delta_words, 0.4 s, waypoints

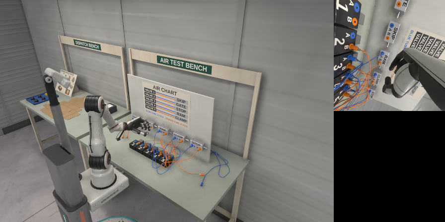R -159 1000 1557, 92 33 -21, 22 -2 97, 14, tips 24 42 155, 25 92 157, 9 62 106, -14 57 94, -30 56 84. Base. Camera 2063, -1 46 89, 100 2 0

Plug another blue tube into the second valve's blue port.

R right 1 tipaway 0 open 1t500500500i500500500m500500500r500501499l500500500 B532391510
